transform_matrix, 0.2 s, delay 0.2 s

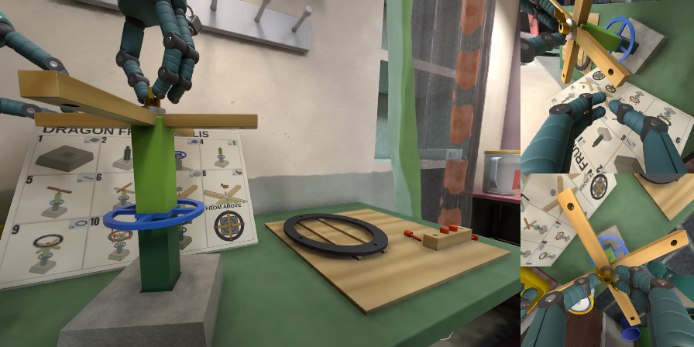R 466 -123 312, 1 1 -100, -88 -47 -1, 23, tips 0 -20 145, 12 19 146, -12 20 146. L 579 -22 290, -4 -67 -74, 5 74 -68, 3, tips 0 11 145, 12 -10 146, -12 -9 146. Base. Head -40 6. Camera 178 -59 230, 76 -64 -11, -64 -76 0
right matrix: 0.472 -0.882 0.009 0.466 -0.882 -0.472 0.010 -0.123 -0.005 -0.012 -1.000 0.312; gripper: 0.023; thumb: 0.000 -0.020 0.145; index: 0.012 0.019 0.146; middle: -0.012 0.020 0.146
left matrix: -0.998 0.051 -0.045 0.579 0.068 0.736 -0.674 -0.022 -0.001 -0.675 -0.738 0.290; gripper: 0.003; thumb: 0.000 0.011 0.145; index: 0.012 -0.010 0.146; middle: -0.012 -0.009 0.146
base: 0.000 0.000 0.000
head: -0.700 0.105

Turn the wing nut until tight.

right matrix: -0.068 -0.998 0.015 0.462 -0.998 0.068 0.003 -0.123 -0.004 -0.015 -1.000 0.317; gripper: 0.022; index: 0.012 0.019 0.147; middle: -0.012 0.019 0.146
left matrix: -0.998 0.051 -0.044 0.579 0.068 0.736 -0.674 -0.022 -0.002 -0.675 -0.738 0.291; middle: -0.012 -0.010 0.146
